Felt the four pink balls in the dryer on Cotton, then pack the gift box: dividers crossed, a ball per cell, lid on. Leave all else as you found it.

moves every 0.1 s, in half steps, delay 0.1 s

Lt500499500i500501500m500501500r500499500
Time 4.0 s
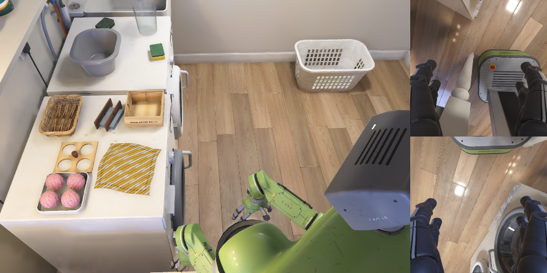C552 R551808390500600500411500455126t518426647i518574647m482574647r482426647e609741340 L490806341500600500590500545126t518574647i518426647m482426647r482574647e534735278

R512500502500504500500t500506500i500494500m500494500r500506500 L507508525t500494500i500506500m500506500r500494500
R531502511500508500500t500512500i500489500m500489500r500511500 L518520565t500488500i500512500m500512500r500488500
R556506523500514500500t500511500i500489500m500489500r500511500 L536510578503502499500t500489500i500512500m500512500r500488500
R581508535500520500500t500509499i500489499m500489499r500510499 L557486562507506499500t500491500i500511500m500511500r500489500
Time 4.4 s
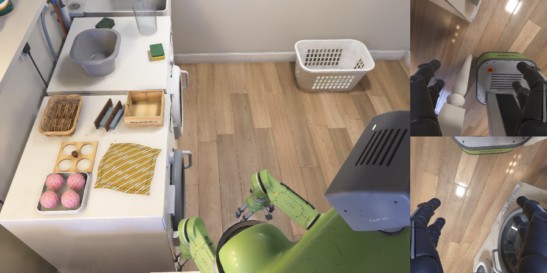C552 R555809392500600500409500459115t518435647i518565647m482565647r482435647e610741339 L493808349500600500590500544114t518565647i518435647m482435647r482565647e530736281

R603510538500526500500t500506500i500489500m500489500r500511500 L574468547512510500500t500494500i500511500m500511500r500489500
R608508536500528500500t500505500i500489500m500489500r500511500 L585460544514512499500t500495500i500511500m500511500r500489500
R611504531501530498500t500505500i500488500m500488500r500512500 L591458547514512499500t500495500i500511500m500511500r500489500
R610498528501530498500t500507500i500489500m500489500r500511500 L591458550513512498500t500493500i500511500m500511500r500489500
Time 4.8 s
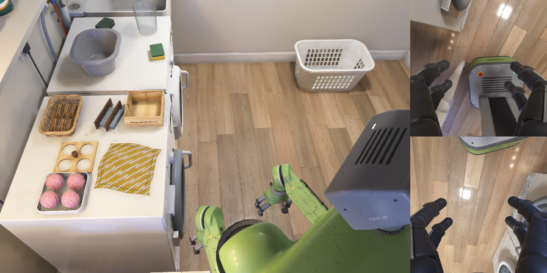C552 R578811401499600499402499479091t518444647i518551647m482551647r482449647e614741333 L511801362500600509593497537090t518556647i518450647m482450647r482550647e526735281

R613494520501530498500t500508500i500489500m500489500r500511500 L591458550514510496500t500492500i500511500m500511500r500489500
R615490513501530498500t500508500i500488500m500488500r500512500 L590458549514512496500t500491500i500505500m500505500r500495500
R614484505502530497500t500509500i500489500m500489500r500511500 L589458546515514497500t500491500i500505500m500505500r500495500
R616478499502530497500t500509500i500495500m500495500r500505500 L589458546520518498500t500491500
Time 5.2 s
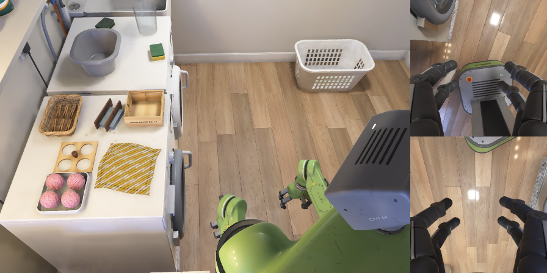C552 R598809404499600500400499498070t518453647i518539647m482539647r482461647e614740329 L527794371502599516595494529072t518547647i518458647m482458647r482542647e524734283

R613476495501532498500t500509500i500496500m500496500r500504500 L582464542524520495500t500500499i500506499m500506499r500494499
R613476491499532497500t500510500 L570468535528524495500t500491499i500519497m500519497r500481497
R612474486499532497500t500506499i500488498m500488498r500512498 L559474529530526496500t500498500i500502500m500502500r500498500
R611474476499534497500t500501500i500499500m500499500r500501500 L549480523529526498500i500495501m500495501r500505501
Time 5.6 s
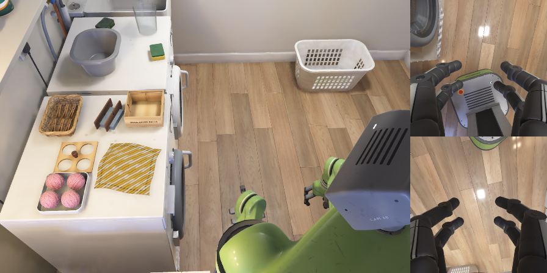C552 R622805403499600500402499520053t518464647i518533647m482533647r482466647e611740327 L543786380507594533598488513053t518539646i518470645m482470645r482530645e522734285

R606476464499538497500t500504499i500496499m500496499r500504499 L544482520529526498500r500510501e492512482
R603476457500540496500t500501501i500505501m500505501r500495501 L540482518530526496500
R596478449500540496500t500501500r500497500 L540484518530526496500
R588478442499540497500 L544482520529526498500
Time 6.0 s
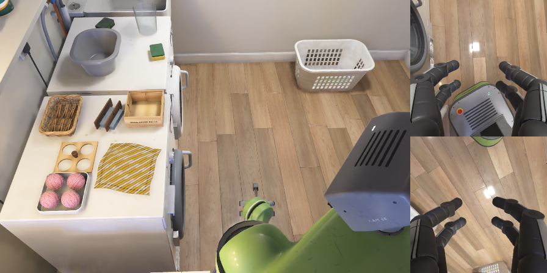C552 R644800396500600501411499545048t518467647i518531646m482531646r482469646e607740328 L553782385516586549599486492062t518539647i518461647m482461647r482539647e520736282

R579480434499540497500 L549482523529526498500
R572480430499540497500 L554480526527526497500
R568482426499540497500 L565476532527524497500
R562484423499540497500 L577470539527524497500
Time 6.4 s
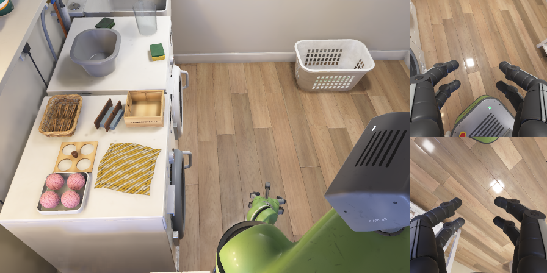C552 R660796382500600501427499569051t518467646i518533647m482533647r482467646e604739329 L564778391527575561595489471062t518539647i518461647m482461647r482539646e519737281

R561484422499540497500 L584466543527524497500
R561484422499540497500e501492519 L589464546524522498500
R562484423499540497500 L590464544523520497500
R561484422499540497500 L590466544523520497500
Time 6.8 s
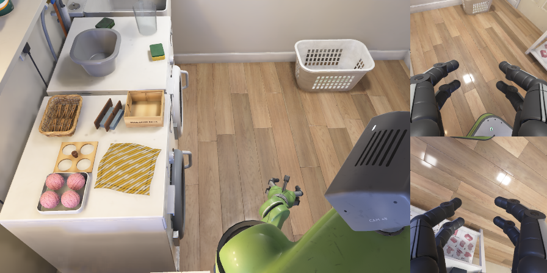C552 R674793364502600502453499588051t518467646i518533647m482533647r482467646e603738333 L584770402540561569588496453062t518539647i518461647m482461647r482539646e523738291

R553486431499534497500 L575472538517516498500
R542488446498526499500 L553476528513512498500
R526490466498516499500 L529486514508508498500
L511494504
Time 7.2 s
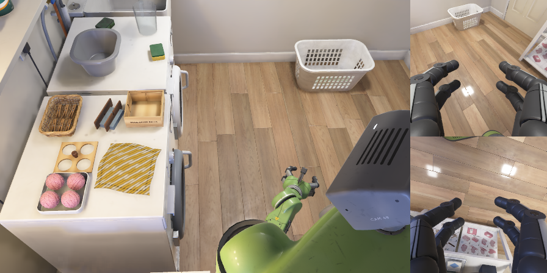C552 R683790353503600502471499596051t518467646i518533647m482533647r482467646e607738336 L597765408547553571584500445062t518539647i518461647m482461647r482539646e527739299

hold
L498500499500500500500
hold
L498500499 B500499501
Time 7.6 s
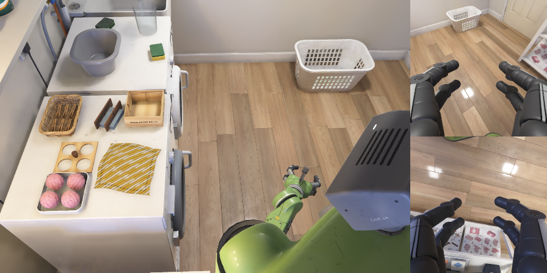C552 R683790353503600501471500596051t518467646i518533647m482533647r482467646e607738336 L597765408547553571583500445062t518539647i518461647m482461647r482539646e527739299

L498498499 B500497503
B499493507
B499489511
B499485515
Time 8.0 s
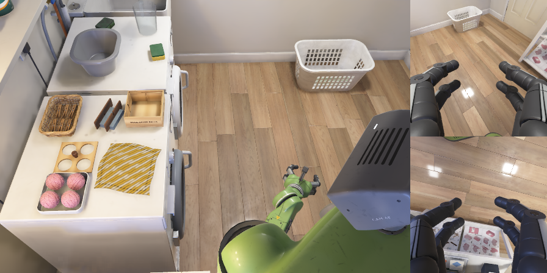C552 R684790355503600501470500595051t518467646i518533647m482533647r482467646e608738336 L597765409546553571584500446062t518539647i518461647m482461647r482539646e528739299

B499482519
B498479522
B498476526
B497472529
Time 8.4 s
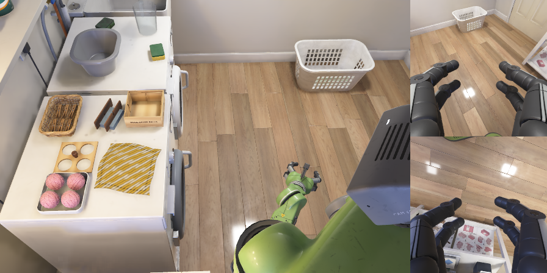C552 R688790364503600501465500594051t518467646i518533647m482533647r482467646e612738341 L598765413542553574587500451062t518539647i518461647m482461647r482539646e535739299

B497469533
B497465536
B498462539
B498459542
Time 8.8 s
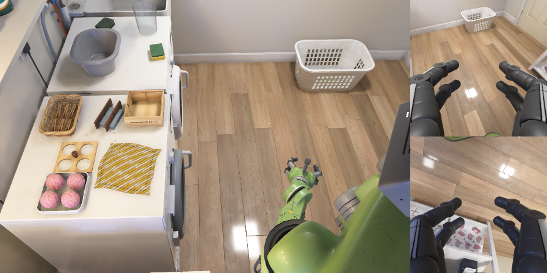C552 R694790382503600502454500589051t518467646i518533647m482533647r482467646e622738351 L599765421533553578592500461062t518539647i518461647m482461647r482539646e551739301

B497457545
R500500500 B497454548
B497451551
B497448554
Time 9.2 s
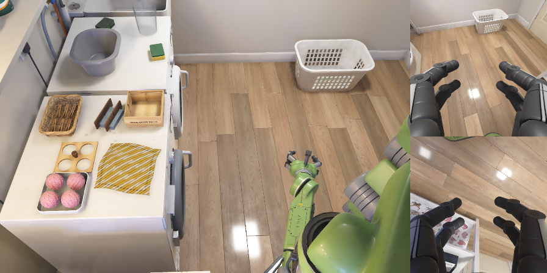C552 R698790402503600502444500583051t518467646i518533647m482533647r482467646e629738361 L599765429524553581596500472062t518539647i518461647m482461647r482539646e563739304

B497445557
B497443559
B497441561
B497439563
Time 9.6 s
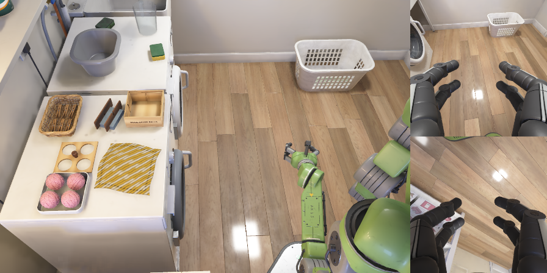C552 R700790430502600502431500572051t518467646i518533647m482533647r482467646e639738378 L598765441510553584599500488062t518539647i518461647m482461647r482539646e582739311

B497437565
B497436567
B498434569
B498433570
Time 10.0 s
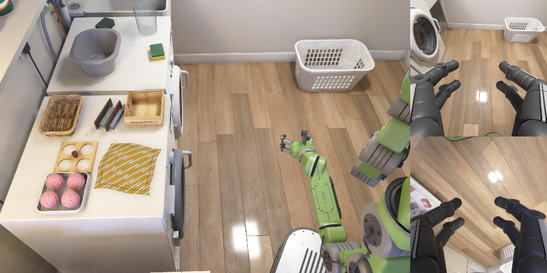C552 R696790463502600503419500558051t518467646i518533647m482533647r482467646e646738400 L594765454494553585600500507062t518539647i518461647m482461647r482539646e603739323

B497431571
B497431572
B497429573
B498429574
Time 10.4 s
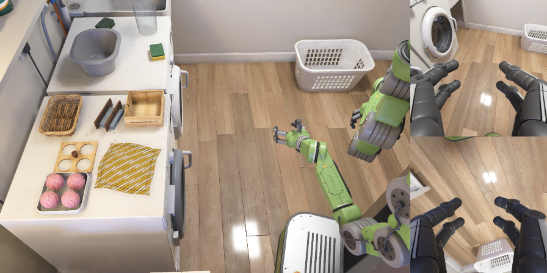C552 R685790497501600503408500540051t518467646i518533647m482533647r482467646e649738424 L587765467476553581596500528062t518539647i518461647m482461647r482539646e623739340

B497428575
B497428575
B497428575
B498428574
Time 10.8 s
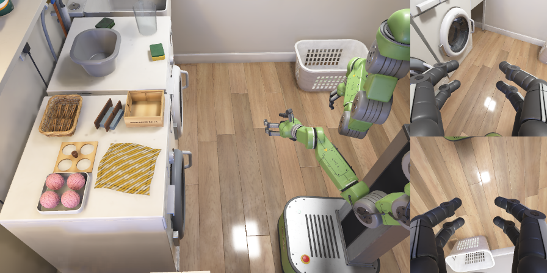C552 R666790529501600503402500519051t518467646i518533647m482533647r482467646e646738450 L577765479459553574588500548062t518539647i518461647m482461647r482539646e639739363

B498428575
B497428575
B497429574
B497430573
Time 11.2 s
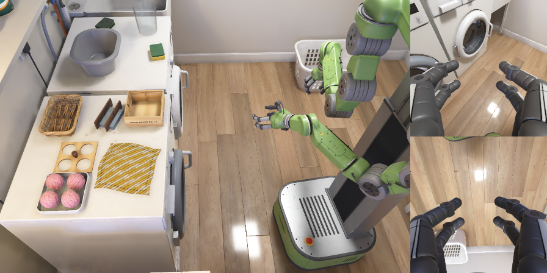C552 R641790556500600503400500498051t518467646i518533647m482533647r482467646e638738475 L564765488444553564575500566062t518539647i518461647m482461647r482539646e650739388

B498431572
B497432571
B497433569
B497434568
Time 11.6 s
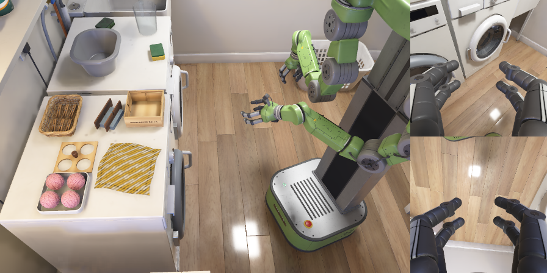C552 R611790577499600503403500477051t518467646i518533647m482533647r482467646e625738497 L551765494432553551560500580062t518539647i518461647m482461647r482539646e655739414

B497436566
B497438565
B497440563
B498442560
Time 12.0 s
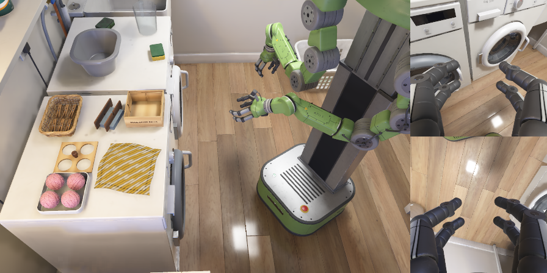C552 R581790590499600503409500459051t518467646i518533647m482533647r482467646e610738514 L537765497424553537544500590062t518539647i518461647m482461647r482539646e655739439

B497444558
B497446556
B497449553
B497452550
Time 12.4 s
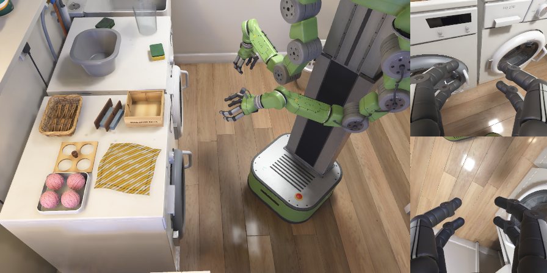C552 R553790596498600503417500444051t518467646i518533647m482533647r482467646e594738527 L525765497419553524528500596062t518539647i518461647m482461647r482539646e651739461

B497455547
B497457544
B498460541
B498463538
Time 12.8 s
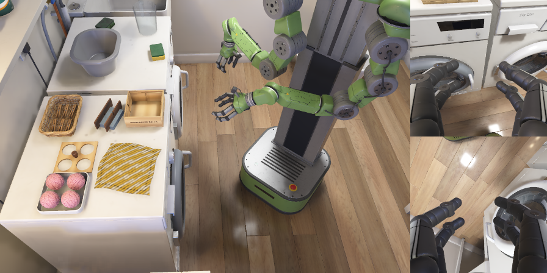C552 R527790598498600502426500432051t518467646i518533647m482533647r482467646e576738536 L515765496416553511514500599062t518539647i518461647m482461647r482539646e644739481

B498466535
B497470532
B497473529
B498477525
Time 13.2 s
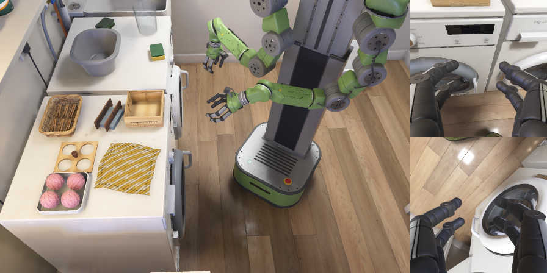C552 R512790597498600502432500426051t518467646i518533647m482533647r482467646e567738540 L509765494415553504505500600062t518539647i518461647m482461647r482539646e639739489

B499480521
B499483517
B498486514
B499490510
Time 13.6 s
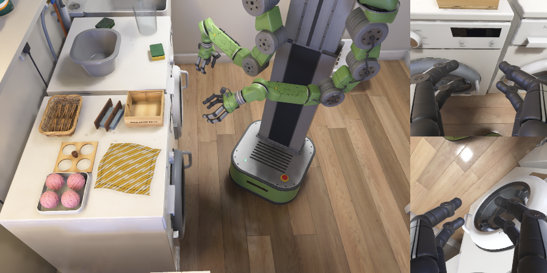C552 R502790596497600502437500423051t518467646i518533647m482533647r482467646e560738542 L505765493415553499499500600062t518539647i518461647m482461647r482539646e635739496

B499495506
B500498502
hold
hold
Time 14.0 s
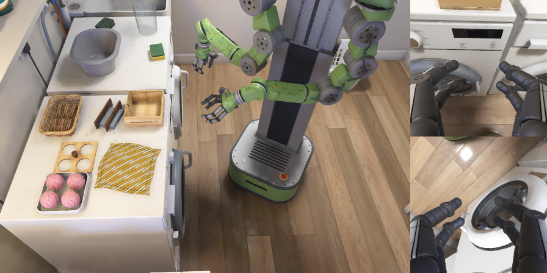C552 R500790596497600502438500422051t518467646i518533647m482533647r482467646e558738542 L504765493415553498498500600062t518539647i518461647m482461647r482539646e634739498

hold
hold
hold
hold
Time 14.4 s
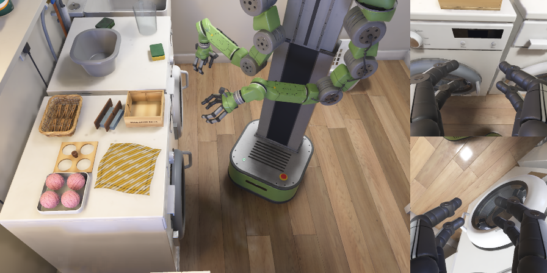C552 R500790596497600502438500422051t518467646i518533647m482533647r482467646e558738543 L504765493415553498498500600062t518539647i518461647m482461647r482539646e634739498

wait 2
R503502499 L503504499
R502510501e500512500 L502510501e500512500
R500520500e500522500 L502520501e500522500
R501528498e500532500 L500526500e500532500
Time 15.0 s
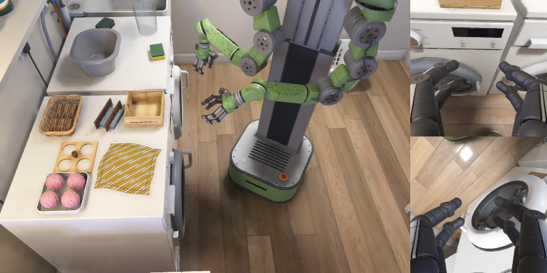C552 R500791596497600502438500422051t518467646i518533647m482533647r482467646e558738543 L504766493415553498498500600062t518539647i518461647m482461647r482539646e634739498

R501534498e500536500 L501534498e500536500
R503542499e500542500 L501542498e500542500
R502548501e500544500 L503550499e500544500
R502552501e500546500 L502552501e500544500
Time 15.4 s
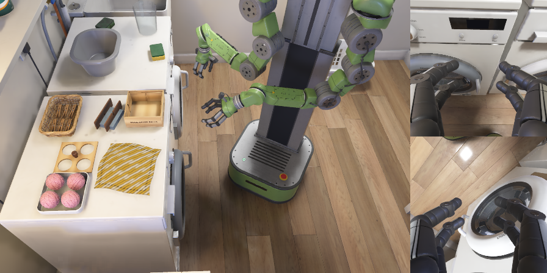C552 R500799595497600502438500422051t518467646i518533647m482533647r482467646e558746543 L504774493415553498498500600062t518539647i518461647m482461647r482539646e633747498

R500550500e500546500 L502550501e500544500
R501544498e500544500 L503544499e500544500
R503540499e500542500 L503542499e500544500
R502540501e500542500 L503542499e500544500
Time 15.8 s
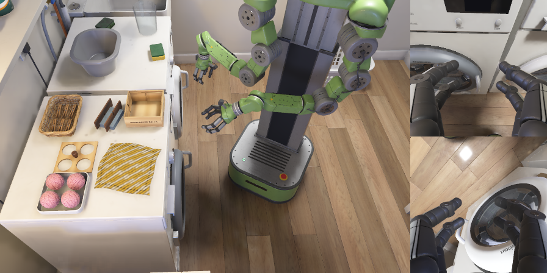C552 R500809596498600502438500422051t518467646i518533647m482533647r482467646e558755543 L504784493415553498498500600062t518539647i518461647m482461647r482539646e634756498

R502542501e500544500 L500542500e500544500
R500544500e500546500 L500542500e500544500
R501542498e500546500 L500540500e500544500
R500542500e500544500 L503544499e500546500
